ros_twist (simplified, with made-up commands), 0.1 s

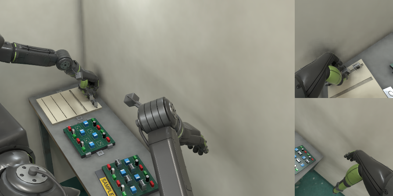R 411 -268 309, 0 0 -100, 100 0 0, 96, tips 15 -12 123, 21 106 124, 4 106 125, -13 107 122, -28 104 102. L 600 396 41, -1 0 -100, -99 13 1, 3, tips 15 -34 123, 16 -60 125, 7 -44 68, -9 -40 60, -21 -40 54. Base. Camera -88 -646 940, 57 57 -59, 73 -68 6

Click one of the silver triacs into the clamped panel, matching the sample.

right_twist: {linear: {x: 0.000, y: 0.000, z: 0.000}, angular: {x: 0.00, y: 0.00, z: 0.00}}
right_gripper: {position: 0.096}
right_thumb: {thumb_x: 0.000, thumb_y: 0.000, thumb_z: 0.000}
right_index: {index_x: 0.000, index_y: 0.000, index_z: 0.000}
right_middle: {middle_x: 0.000, middle_y: 0.000, middle_z: 0.000}
right_ring: {ring_x: 0.000, ring_y: 0.000, ring_z: 0.000}
right_little: {little_x: 0.000, little_y: 0.000, little_z: 0.000}
left_twist: {linear: {x: -0.032, y: -0.048, z: 0.105}, angular: {x: 0.00, y: 0.00, z: 0.00}}
left_gripper: {position: 0.000}
left_thumb: {thumb_x: 0.000, thumb_y: 0.000, thumb_z: 0.000}
left_index: {index_x: 0.000, index_y: 0.000, index_z: 0.000}
left_middle: {middle_x: 0.000, middle_y: 0.000, middle_z: 0.000}
left_ring: {ring_x: 0.000, ring_y: 0.000, ring_z: 0.000}
left_little: {little_x: 0.000, little_y: 0.000, little_z: 0.000}
cmd_vel: {linear: {x: 0.000, y: 0.000}, angular: {z: 0.00}}
